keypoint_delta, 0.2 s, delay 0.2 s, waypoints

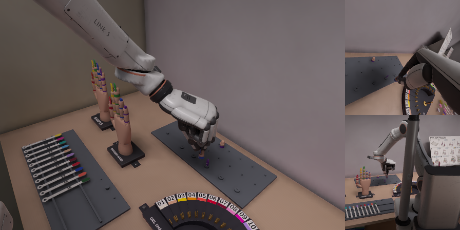R 88 426 507, 16 99 -3, 97 -16 -17, 0, tips 20 57 176, 23 75 178, 9 64 89, -14 61 79, -31 59 72. Base. Camera 548, 1 54 84, 100 -2 0

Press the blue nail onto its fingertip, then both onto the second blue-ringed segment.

R430420517500500502500500510t502511496i502488495m500500500r500500500l501500501 B500500500
